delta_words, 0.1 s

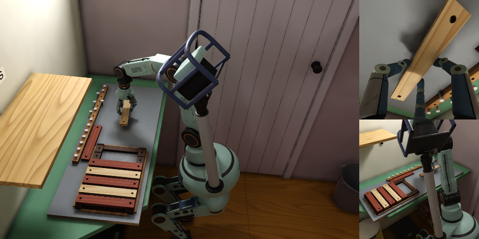R -216 1191 1448, 0 100 1, -100 0 0, 54, tips 0 -28 147, 31 22 148, -31 22 148. Base. Camera 1262, 4 65 76, 100 -6 0

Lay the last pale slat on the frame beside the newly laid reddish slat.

R up 1 near 31 tipnear 1 ccw 10 close 15t500515494i494492498m505492499 B500500500
